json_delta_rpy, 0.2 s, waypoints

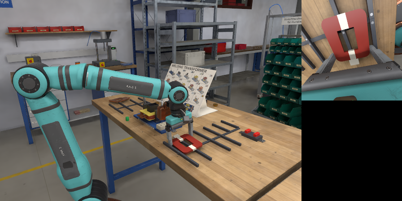R 389 -273 26, 11 -4 -99, -92 37 -12, 104. Base. Camera -354 -732 495, 72 62 -31, 64 -77 -3

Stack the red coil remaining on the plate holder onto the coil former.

{"arm": {"position": {"x": -0.4, "y": 0.1, "z": 7.4}, "rotation": {"roll": 0.0, "pitch": 0.1, "yaw": 0.0}, "grip": 0.85}, "base": {"forward": 0.0, "left": -0.2, "turn_left": 0.0}}
